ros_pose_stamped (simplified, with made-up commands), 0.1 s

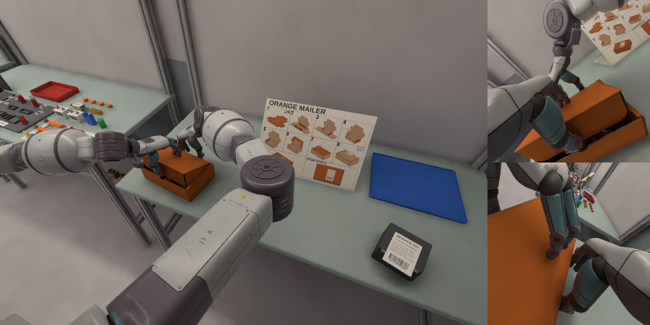R 835 109 62, -1 -1 -100, 22 97 -2, 75, tips 21 12 153, 30 108 154, 6 106 154. L 713 134 116, 20 -3 -98, -97 14 -20, 84, tips 22 -7 154, 30 -111 155, 6 -111 154. Base. Camera 221 -422 772, 64 30 -71, 39 -92 -3
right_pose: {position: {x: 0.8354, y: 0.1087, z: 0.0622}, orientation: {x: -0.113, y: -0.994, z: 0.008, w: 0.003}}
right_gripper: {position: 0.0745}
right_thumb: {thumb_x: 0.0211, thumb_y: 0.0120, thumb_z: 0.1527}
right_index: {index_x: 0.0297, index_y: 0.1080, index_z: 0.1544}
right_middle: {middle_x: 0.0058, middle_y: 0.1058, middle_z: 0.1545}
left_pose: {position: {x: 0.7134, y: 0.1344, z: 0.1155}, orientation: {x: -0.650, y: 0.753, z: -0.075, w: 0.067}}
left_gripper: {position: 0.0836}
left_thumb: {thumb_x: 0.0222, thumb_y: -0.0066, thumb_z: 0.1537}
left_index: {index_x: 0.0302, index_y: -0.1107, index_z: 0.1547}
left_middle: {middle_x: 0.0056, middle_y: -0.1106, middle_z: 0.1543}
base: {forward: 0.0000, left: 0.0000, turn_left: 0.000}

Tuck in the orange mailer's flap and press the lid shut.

right_pose: {position: {x: 0.8350, y: 0.1090, z: 0.0616}, orientation: {x: -0.112, y: -0.994, z: 0.008, w: 0.003}}
right_gripper: {position: 0.0555}
right_thumb: {thumb_x: 0.0211, thumb_y: 0.0230, thumb_z: 0.1527}
right_index: {index_x: 0.0297, index_y: 0.0990, index_z: 0.1544}
right_middle: {middle_x: 0.0058, middle_y: 0.0948, middle_z: 0.1545}
left_pose: {position: {x: 0.7096, y: 0.1343, z: 0.1102}, orientation: {x: -0.653, y: 0.757, z: -0.023, w: 0.023}}
left_gripper: {position: 0.1020}
left_thumb: {thumb_x: 0.0222, thumb_y: 0.0044, thumb_z: 0.1538}
left_index: {index_x: 0.0302, index_y: -0.1207, index_z: 0.1547}
left_middle: {middle_x: 0.0056, middle_y: -0.1206, middle_z: 0.1543}
base: {forward: -0.0001, left: 0.0001, turn_left: 0.000}
